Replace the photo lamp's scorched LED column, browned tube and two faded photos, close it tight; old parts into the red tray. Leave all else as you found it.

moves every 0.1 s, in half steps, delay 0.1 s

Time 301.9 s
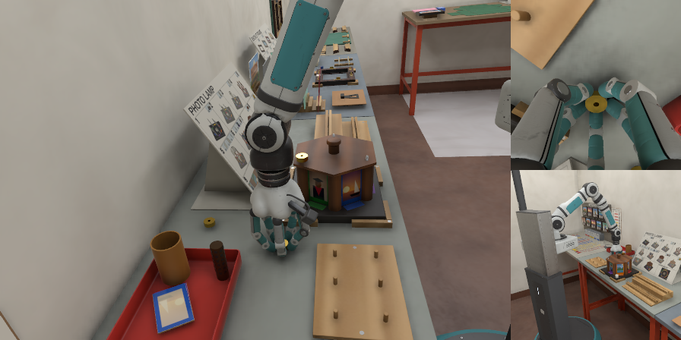C529 R498619392500600500407500538023t500481648i518494648m511516648r488516648l482495648e548469381

R503468502500490500500t500513492i482506488m489484488r512484488l519506488
R508442503500472500500i483506489m489485490r511485489l518506489
R514422508500444500500i483507490
R523414512500422500500t500512494
R534418521500412500500
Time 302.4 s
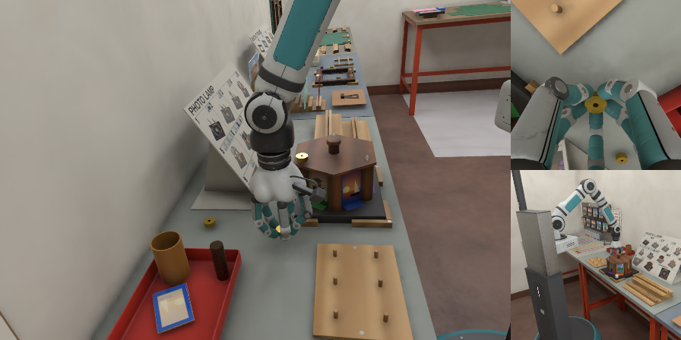C529 R499608393500600500401500515020t500482646i517494646m510514646r489515646l483495647e554461380

R547430527500408500500
R558440533500408500500
R564452538498408499500
R569462541498410499500
R569470541501412498500
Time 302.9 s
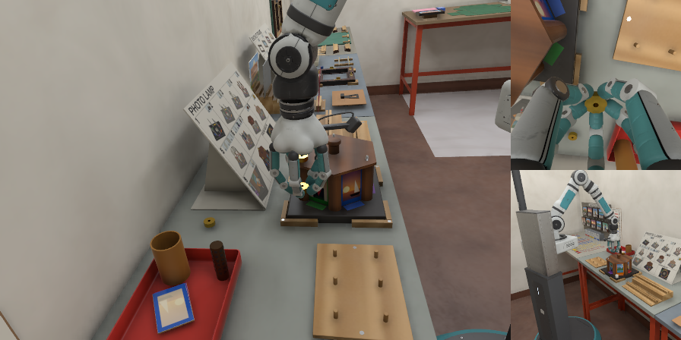C529 R512590400500600500423500436020t500482646i517494646m510514646r489515646l483495647e571447381

R570472540503414500500
R569472539500416500500
R569472539500416500500
R567472540501416498500
R567474540501416498500
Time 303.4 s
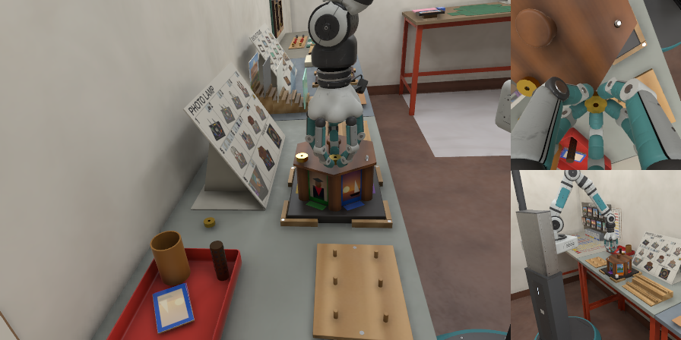C529 R531583411499600500493500400020t500482646i517494646m510514646r489515646l483495647e586439382

R566474539500416500500
R558478533500426500500
R545482526501442498500
R526488515501464498500
hold
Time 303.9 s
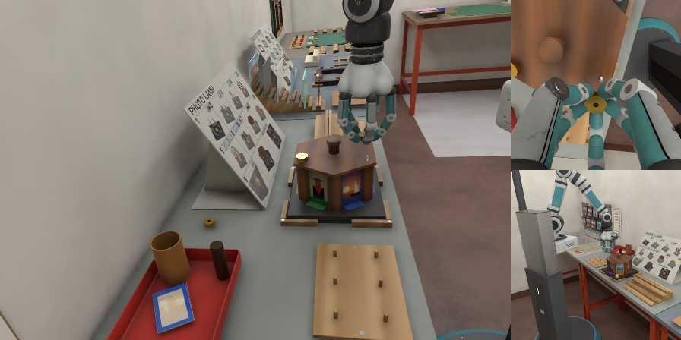C529 R547577420500600500559500419020t500482646i517494646m510514646r489515646l483495647e598435381

Ri484508490r510484489l518505489
R500500500
hold
hold
hold
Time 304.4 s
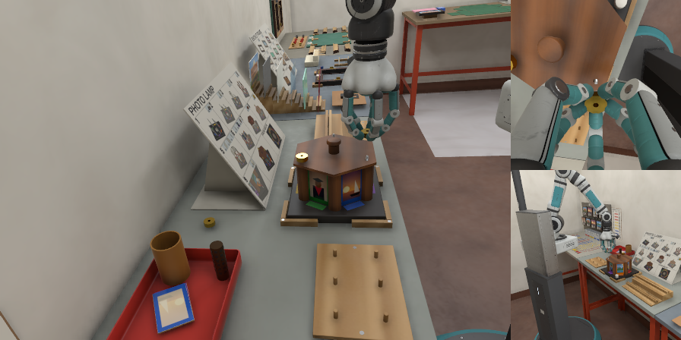C529 R548576421500600500564500423020t500481646i517494646m510514646r489515646l483495646e598435381

R500500500
hold
hold
R500518500
R503538500
R503546500
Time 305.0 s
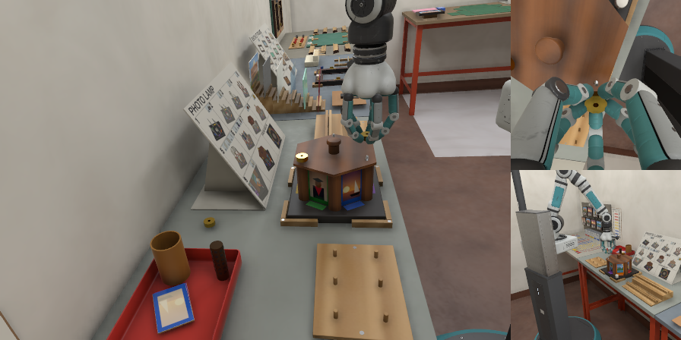C529 R548579421500600500564500423020t500481646i517494646m510514646r489515646l483495646e597435382

R501544498
R501534498
R500522500
hold
hold
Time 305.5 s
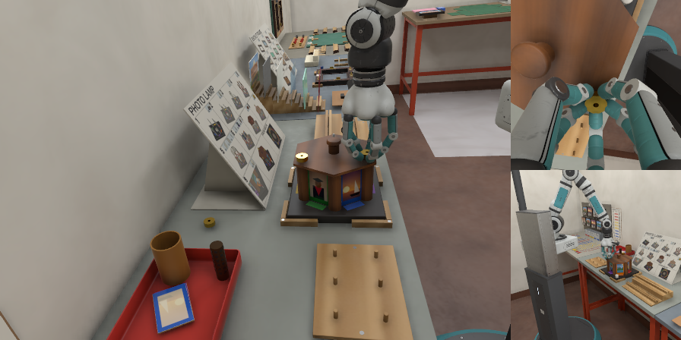C529 R548589421500600500564500423020t500482646i517494646m510515646r489515646l484495646e590439388

R500500500
hold
R500500500500508500500
R500500500500544500500
R500500500500582500500
R502500501500602500500
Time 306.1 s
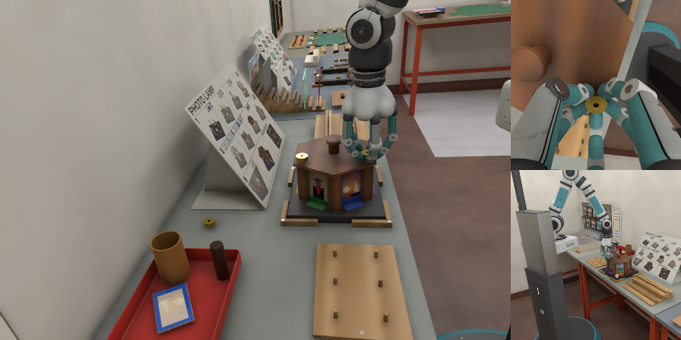C529 R548589421500600500552500415020t500482646i517494646m511515647r489515646l483495646e590439388

R500500500500606500500
R500500500500606500500
R500500500500606500500
R500500500500606500500
R500500500500604500500
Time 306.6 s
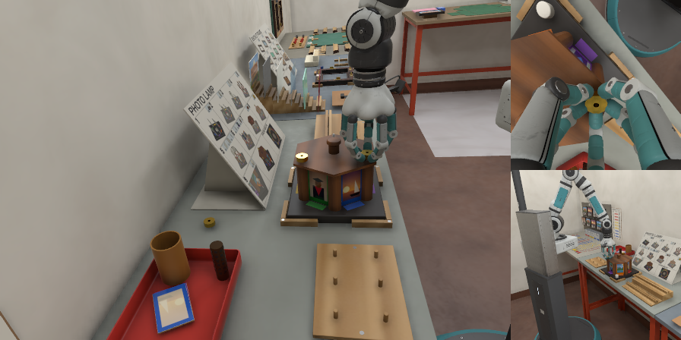C529 R548589421500600500458500409020t500482646i517494646m511514646r489515646l483495646e590439388

R500500500500604500500
R500500500500606500500
R500500500500606500500
R500500500500606500500
R500500500500606500500
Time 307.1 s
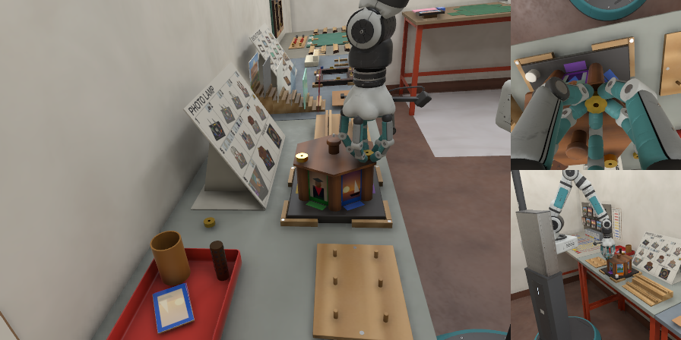C529 R548589421500600500401500485020t500482646i517494646m511514646r489515646l483495646e590439388

R500500500500606500500
R500500500500606500500
R500500500500606500500
R500500500500604500500
R500500500500604500500
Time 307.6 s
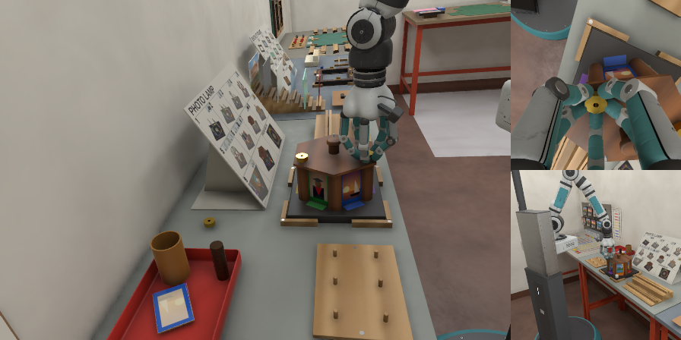C529 R548589421500600500434500575020t500482646i517494646m510514646r489515646l483495646e590439388

R500500500500606500500
R500500500500606500500
R500500500500606500500m489485489r511485490l518504490
R500500500500606500500
R500500500502606501500
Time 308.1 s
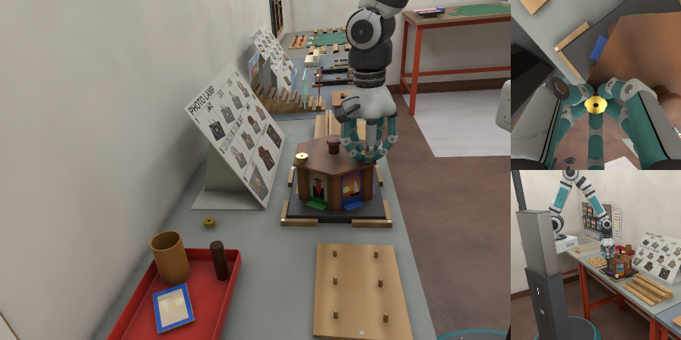C529 R548589421500600500526500597020t500482646i517494646m510514646r489515646l483495646e589439388

R500500500502606501500
R500500500500606500500t500510494i487507492m491487491r510487491l516504491
R500500500500606500500t500504498i494503497m496494497r504494497l507502497
R500500500500604500500t500499500i500499500m500499500r499500500l499500500
R500500500500604500500m500501500
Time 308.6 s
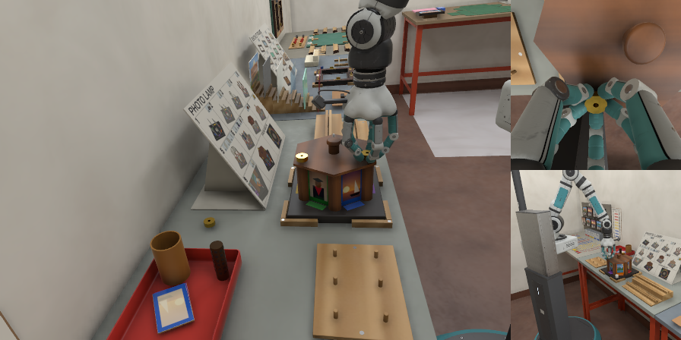C529 R548589421500600500595500530021t500481646i517494646m511515646r489515646l483495647e589439388

R500500500500606500500t500499500i501500500r499500500
R500502500500552500500t500499500m500501500r500500499l500499500
R500500500500466500500t500498499i502500499m501502499r499501499l499498499
R500500500500410500500t500497500i504500499m502503499r498503499l496498499
R502498501500394500500m502503499r498503500
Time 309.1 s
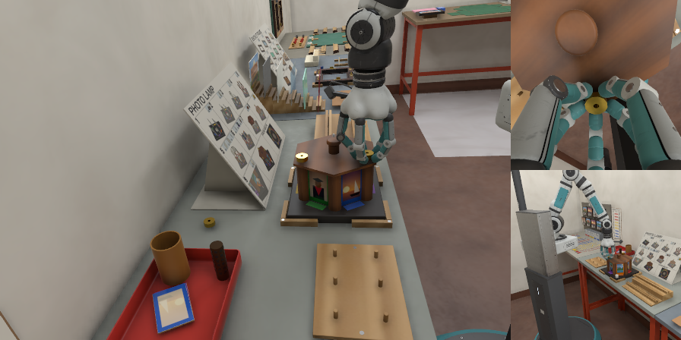C529 R548589421500600500598500481026t500479646i519493647m512517647r487517647l481494647e589439388

R502498501500394500500l498499500
R502498501499396502500t500499500l498499500
R501500498499394502500t500499500i501500500
R501500498500394500500i501500501l499500501
R501498498500394500500m501500501
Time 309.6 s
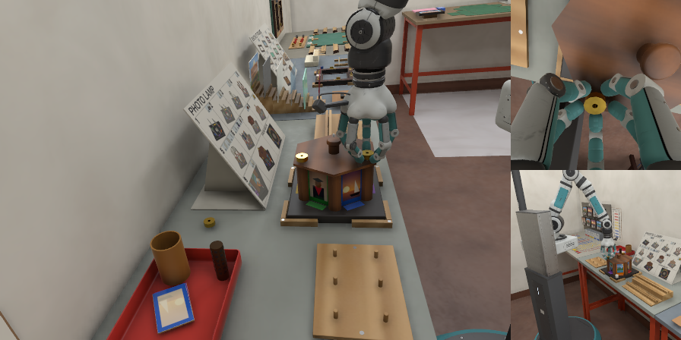C529 R548589421500600500570500572032t500477646i523492646m514520646r486520646l477492646e589439388

R502498501500396500500t500499500
R502498501500396500500
R500498500500394500500
R500498500500394500500
R503500500500394500500
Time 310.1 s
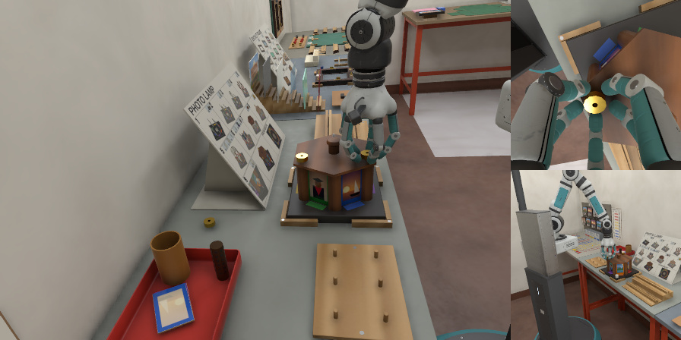C529 R548589421500600500478500598033t500476646i524492647m515520647r486520646l477493647e589439388

R503500500500394500500
R500498500500396500500
R500498500500396500500
R503498500500394500500
R503498500500394500500
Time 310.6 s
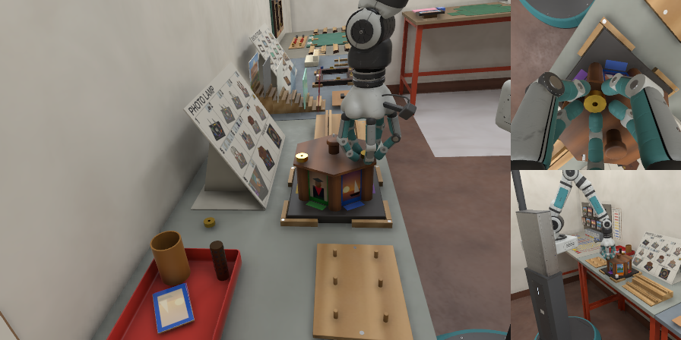C529 R548589421500600500406500535033t500476646i524492647m515520647r486520646l477493647e589439388

R500498500500394500500
R500500500500394500500
R500500500500396500500
R503498500500396500500
R503498500500394500500
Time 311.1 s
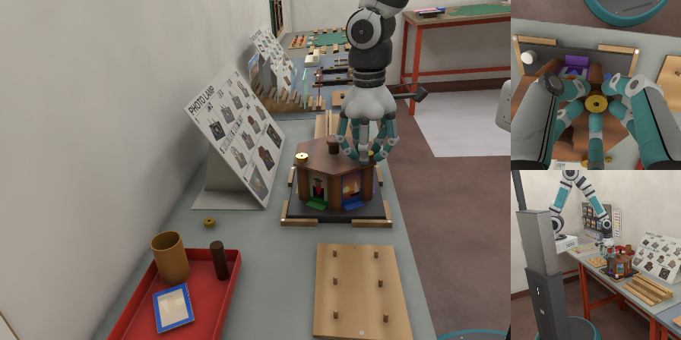C529 R548589421500600500419500441033t500476646i524492647m515520647r486520646l477493647e590439388

R501498498500394500500
R500500500500394500500
R500500500500394500500
R502498501500396500500t500502501i497501500m498497500r502498500l504501500
R502498501500396500500t500505501i494502500m496495500r504495500l506502500
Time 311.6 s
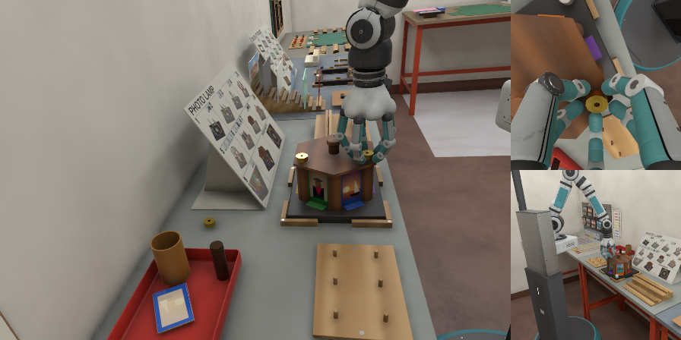C529 R548589421500600500506500400033t500476646i524492647m515520647r486520646l477493647e589439388

R502498501500408500500t500508500i491503500r505493500
R501498498500446500500t500506500i495502500m496495500r503496500l506502500
Rt500506499i494502499m499499499r500500499l506502499
Rt500504498i493502496m496493496r505495496l506502497
Rt500509495i487504492m492488492r510489493l512504493
